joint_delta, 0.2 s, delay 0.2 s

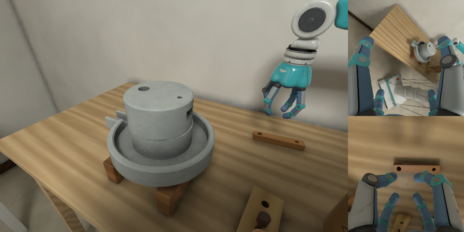R joints 47 71 -57 94 80 -77 -153, 453 -418 111, 1 1 -100, -100 -9 -1, 43, tips 0 -29 123, 27 0 123, 0 27 123, -27 0 123. L joints 13 82 24 85 -56 91 -44, 412 494 455, 44 -69 -58, 36 -45 82, 126, tips 0 73 123, 73 0 123, 0 -73 123, -73 0 123. Torso joints 521. Base. Head -18 32. Camera 161 -27 337, 81 -26 -53, -30 -95 0

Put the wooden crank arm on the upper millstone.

R497495498481500503495501t500501500i501500500m500502500r499500500 L501500499500500500500500t500500500i501500500m500500500r500500499 B500500500 E500500
